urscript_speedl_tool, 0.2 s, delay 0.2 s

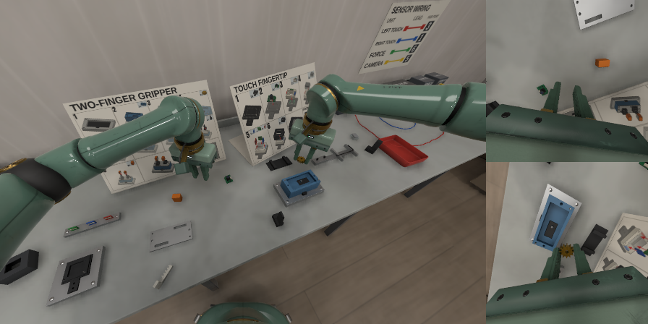R 192 391 368, -1 100 1, -88 -1 48, 25. L -130 406 310, 0 100 0, -97 0 24, 25. Base. Head 0 48. Camera 505, 0 75 67, 100 0 0

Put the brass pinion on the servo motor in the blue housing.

speedl(in_tool([0.081, -0.024, 0.051, -0.02, 0.03, -0.99]), a=5) # right
rq_move(255) # right
speedl(in_tool([0.079, 0.255, 0.002, 0.01, 0.01, -0.86]), a=5) # left
rq_move(198) # left
set_base([0.000, 0.000, 0.00])
set_head([0.00, 0.00])
